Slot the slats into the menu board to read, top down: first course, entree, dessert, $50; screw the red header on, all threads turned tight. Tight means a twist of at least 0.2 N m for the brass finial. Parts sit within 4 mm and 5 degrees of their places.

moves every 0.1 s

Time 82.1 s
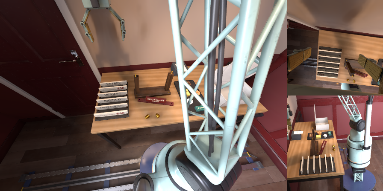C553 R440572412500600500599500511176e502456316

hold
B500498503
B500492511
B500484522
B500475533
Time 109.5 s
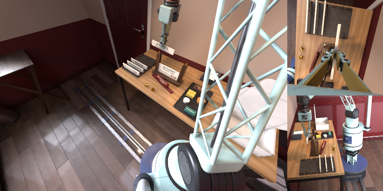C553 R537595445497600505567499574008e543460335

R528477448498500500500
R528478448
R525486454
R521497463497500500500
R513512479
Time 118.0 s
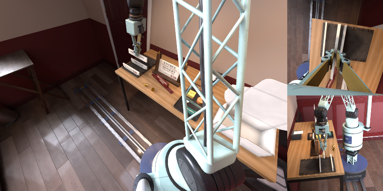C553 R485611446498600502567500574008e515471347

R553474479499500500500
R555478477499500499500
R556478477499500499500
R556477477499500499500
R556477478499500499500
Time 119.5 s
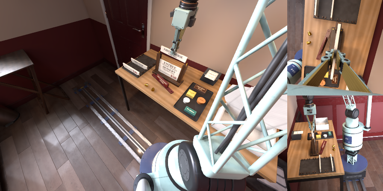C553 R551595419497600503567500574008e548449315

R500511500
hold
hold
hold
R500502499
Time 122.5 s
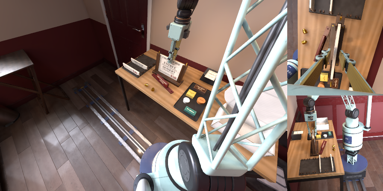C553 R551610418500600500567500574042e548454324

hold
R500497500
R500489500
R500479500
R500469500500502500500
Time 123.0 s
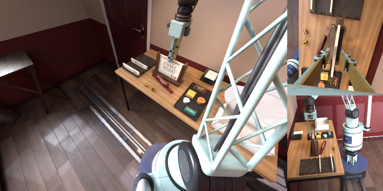C553 R551605418500600500567500574042e548453322

R496470496500504500500
R486484482500506500500
R477504471499507500500
R472522464499508500500
R473535466499508500500
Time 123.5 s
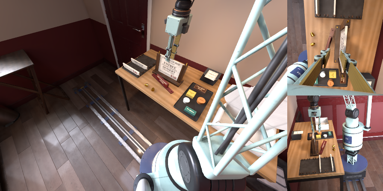C553 R543601408500600500575499566042e544448312

R477545471500508501500
R485549479500508501500
R492552488499508501500
R497548496499507501500
R499537500499505501500
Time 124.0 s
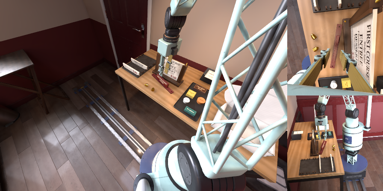C553 R535627399501600500584499555042e540453322

R500523499500503501500
R500511500
hold
hold
hold
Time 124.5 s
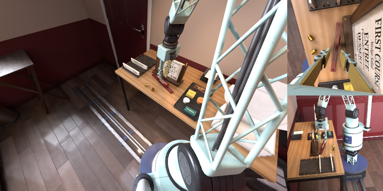C553 R535633399500600500585500552042e540455327

R501506500
R501513500
R502519501
R502519501500499500500
R502517500
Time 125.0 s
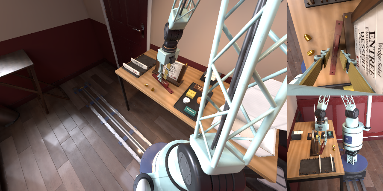C553 R536641399500600500585500553042e540458332

R501514500
R501508500
hold
R500499500
hold
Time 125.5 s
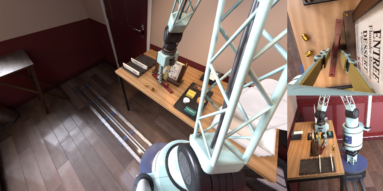C553 R536644399500600500585500553042e540460335

R500500500500500500460
R500500500500500500460
R500500500500500500460
hold
hold
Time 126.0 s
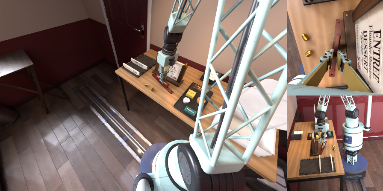C553 R536644399500600500585500553013e540460335

hold
R500498500
R498491499
R497482497
R496475496
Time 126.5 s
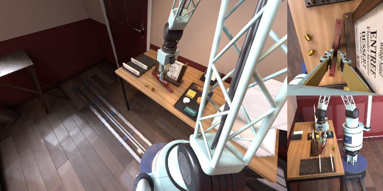C553 R535639398500600500585500553013e540458332

R497471496500499500500
R498464498500497500500
R499457499499496500500
R501448502499494500500
R504442507499493500500
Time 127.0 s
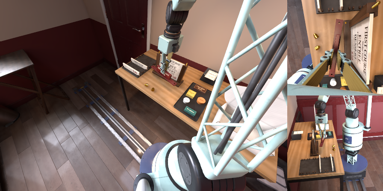C553 R535616398500600501581500559013e541450315

R510440513499493500500
R516443521499493500500
R522448528499493500500
R524452533500493500500
R526456534500494499500
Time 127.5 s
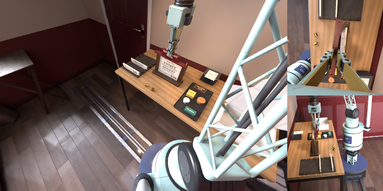C553 R545587411499600500572501569013e545446307

R524463532500494499500
R517489522501495499500
R508516511501496499500
R502527504
R501520501501499499500
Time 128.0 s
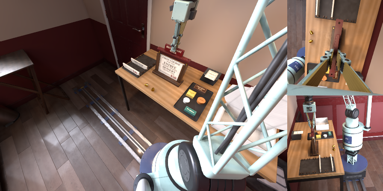C553 R550588418500600499567501574013e547449314

R501510500
hold
R500500500
hold
R500501500
R500502500
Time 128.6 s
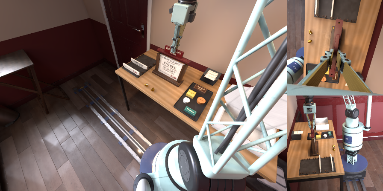C553 R551589418500600500567500574013e547449314

R500503500
R500504500
R500505500
R500505500
R500505500
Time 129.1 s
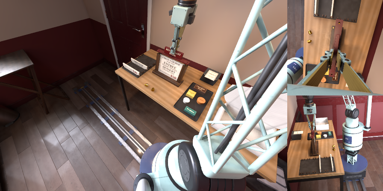C553 R551592418500600500567500574013e547450316

R500504500
R500504500
R500505500
R500505500
R500505500
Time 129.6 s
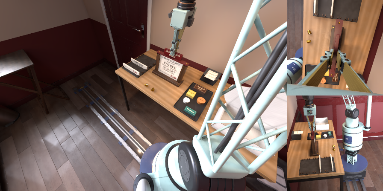C553 R551595418500600500567500574013e547450317

R500504500
R500503500
hold
hold
R500500500500500500529
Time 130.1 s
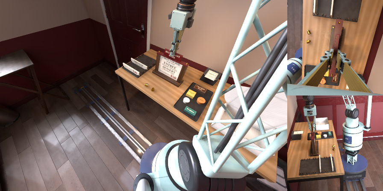C553 R551596418500600500567500574013e547450317

hold
hold
hold
hold
hold
R500495500
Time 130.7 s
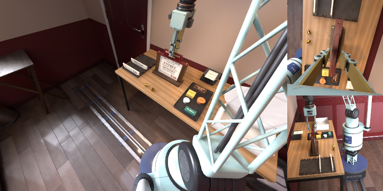C553 R551596419500600500567500574042e547450317

R500486500
R500474499499502499500
R499464500497505499500
R491472492494510498500
R478494478492516497500
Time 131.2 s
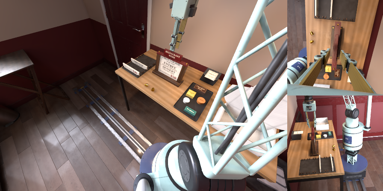C553 R549583417501600496573502569042e546449313

R467515466490519497500
R463525460489520497500
R462532460488521497500
R461535460487521497500
R464539463488521498500
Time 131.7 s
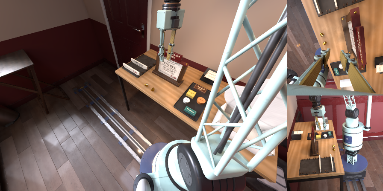C553 R531595398503597478593505537042e538450317

R468543467488521498500
R473550471488522498500
R478556477488522498500
R485557483489521499500
R490557489490520499500
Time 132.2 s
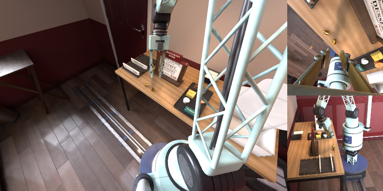C553 R518621384497591459600503499042e533461336

R495551495491517499500
R498540497494513499500
R500525499497509500500
hold
R500502501
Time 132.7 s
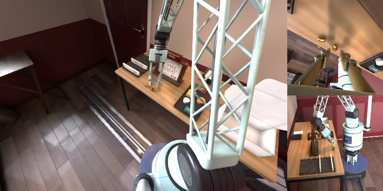C553 R516639382489586450598500478042e534473353

hold
hold
R500506499
R499513498500501500500
R499518498
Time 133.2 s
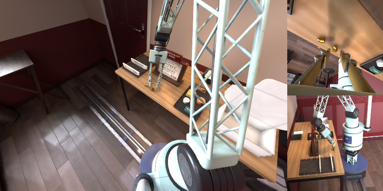C553 R516642382489587451597500477042e533473354

R499519498500502500500
R499517498
R499514498501501500500
R499508499
hold
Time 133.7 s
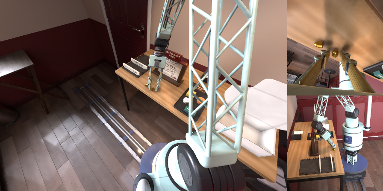C553 R515650381488586451597500475042e533477359

hold
hold
R500500500500500500460
R500500500500500500460
R500500500500500500460
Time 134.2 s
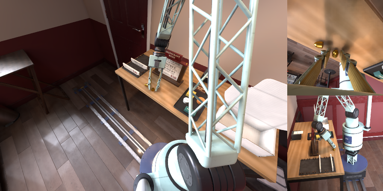C553 R515650381488587452597500475036e533477358

R500500500500500500460
hold
hold
R500495500
R500486500
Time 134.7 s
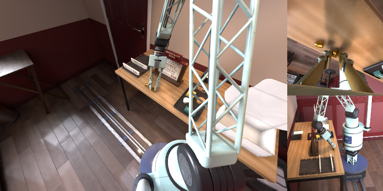C553 R515648381488587452597500475025e533477358

R501477502501500500500
R502473506503498501500
R503468512507494505500
R504463518512489508500
R507457523517485511500
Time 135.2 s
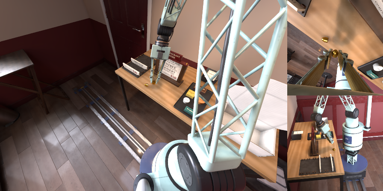C553 R517632387485592463599511488025e536466345

R509454525519483512500
R515452524520483513500
R521453520520483513500
R528457514520484513500
R533464509519485512500
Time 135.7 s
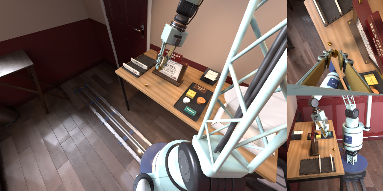C553 R527608398470595491591531526025e547451319

R536469505518485511500
R536473501517485510500
R536475500516486509500
R537475499516486509500
R537475499516485509500
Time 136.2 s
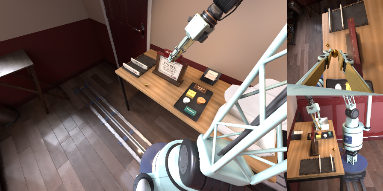C553 R547593398452587510574533558025e559445302

R538475499516485510500
R539474500516485510500
R540473500517484511500
R541476499518484511500
R543484500519483512500
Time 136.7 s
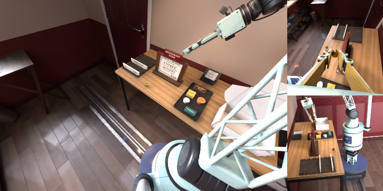C553 R568580397433571521548521585025e574446300

R539498499519483513500
R525521500517483513500
R509537500515485512500
R500538501512489508500
R500529500507493504500
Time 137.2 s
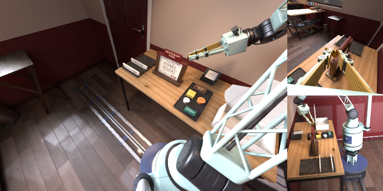C553 R577592397416550519523501597025e598460318

R499521499503497501500
R500517500
hold
R500503500
hold
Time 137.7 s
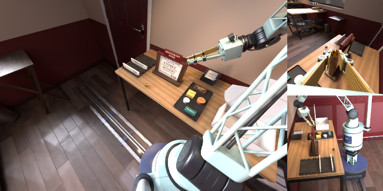C553 R577597397415550518521500598025e602464323

R499500500500500499500
hold
hold
R501502500
R501503500
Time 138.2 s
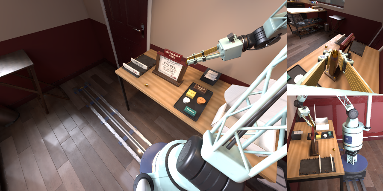C553 R577598397416551518521500598025e602464322

R501504500
R500504500
R500504500
R500504500
R500503500
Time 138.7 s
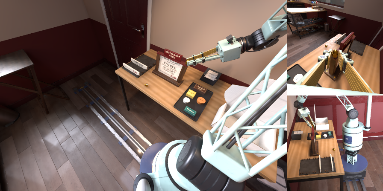C553 R577600397416550518521500598025e603465324

R500503500
hold
hold
R500500500500500500500
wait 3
R500500500500500500510
R500500500500500500504
hold
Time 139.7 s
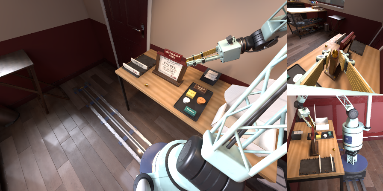C553 R577600397416550519521500598030e603465324

hold
R500500500499500499500
R499499500497502491500
R497498499494504482500
R495496499491506474500
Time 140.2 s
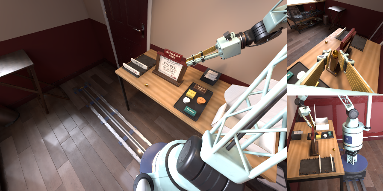C553 R577600397425564518525502597029e596460319

R497497501490507471500
R496496500490507470500
R496498500491507471500
R496499501491506473500
R496500501492505474500
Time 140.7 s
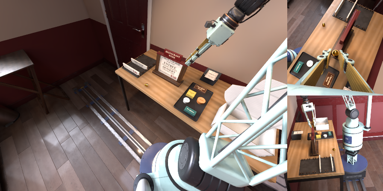C553 R575599397467594510538504592029e569447304

R496501502492505475500
R495502502492506476500
R496503503493505478500
R499502505496503486500
R500500507
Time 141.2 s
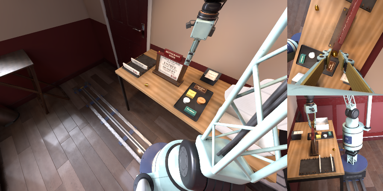C553 R573599399501600500546499589030e556445304

R493500509
R484500511
R484501504
R495501492
R516500481
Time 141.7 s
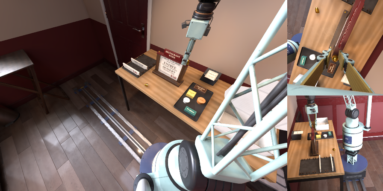C553 R569600399501600501546499589031e553446305

R532499480
R529499489499500501500
R511500505
R485501518
R467501519
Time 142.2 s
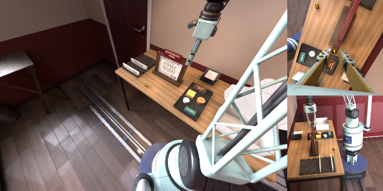C553 R573599399499600500545500589030e556446305

R470501510
R489501495
R516500481
R532500480
R529500489
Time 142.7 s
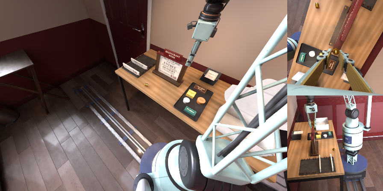C553 R576600395500600501545499589030e555445302

R515500502
R505500508
hold
hold
R482500512
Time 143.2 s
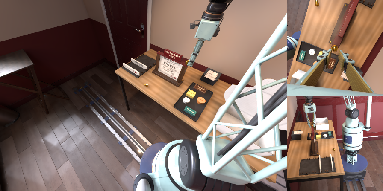C553 R578600397500600500545500589030e557446304

R465500518
R467500512
R486500497
R514500482
R532500480
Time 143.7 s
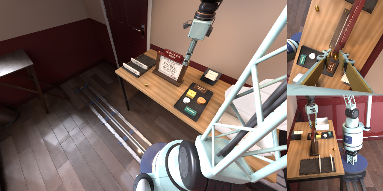C553 R573600397501600501545498589031e554445303

R531500488
R513500503
R486500518
R468501520
R469500511
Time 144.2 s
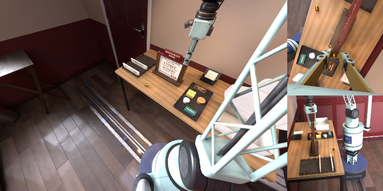C553 R570600401500600499545500589029e555446306

R487500496
R513500482
R532500480
R530500488
R513500503
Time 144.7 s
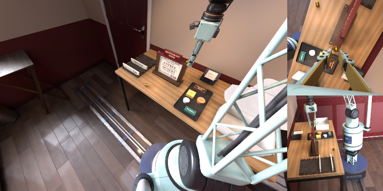C553 R578600396499600502545499589029e556445302

R487500517
R468500520
R469500512
R486500496
R514500482
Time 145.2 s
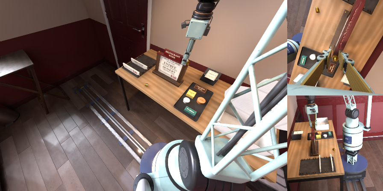C553 R569600399501600500545499589030e553446305

R532500480
R531500488
R513500503
R487500518
R468500519
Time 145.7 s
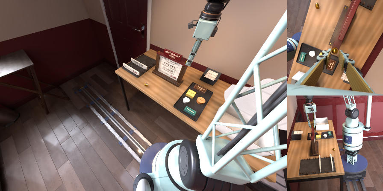C553 R574600399499600500545501589031e556446305

R469500511
R486500496
R513499482
R532500480
R531500488
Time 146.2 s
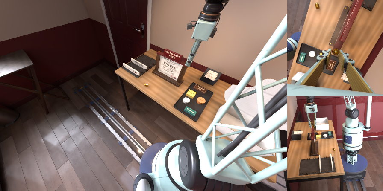C553 R576600395500600502545499589030e555445302

R515500502
R496500513
R485501512
R484500507
R492500501
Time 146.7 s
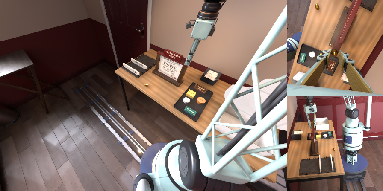C553 R573600398501600499545500589029e556446305

R498500498
hold
hold
hold
R499500500500500500490
hold
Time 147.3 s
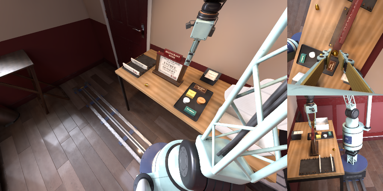C553 R573600398500600500546500589029e555445304

R500500500
hold
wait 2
R500500500500500500494
hold
hold
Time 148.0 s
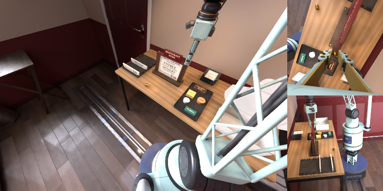C553 R573600398500600500545500589024e555445304

R500500500500517500500
R500500500500534500500
R500500500500530500500
hold
R500500500500503500500
